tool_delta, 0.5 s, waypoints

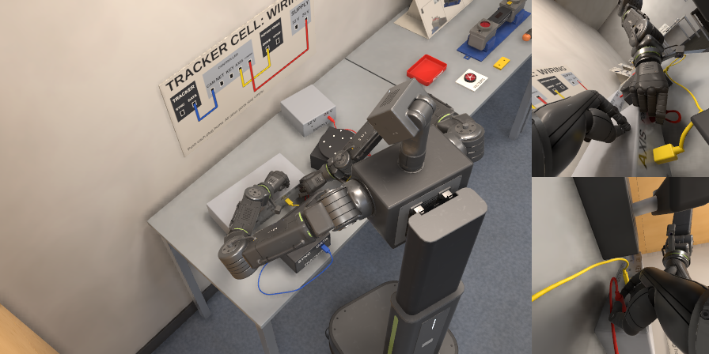R -40 1627 1152, -49 81 32, -72 -18 -67, 0, tips 17 31 90, 15 51 93, 5 38 53, -8 36 47, -18 35 43. L -100 1573 1148, 26 88 39, -49 47 -74, 0, tips 8 -40 102, 18 -37 103, 5 -37 57, -9 -35 51, -18 -34 46. Base. Camera 1663, -9 79 60, 99 11 0

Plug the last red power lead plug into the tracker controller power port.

R500500500500500500505t500496500i500504500m500500500r499500500l500499501 L500500500500500500519t504525502i499478502m500500505r500501503l500500503 B500500500
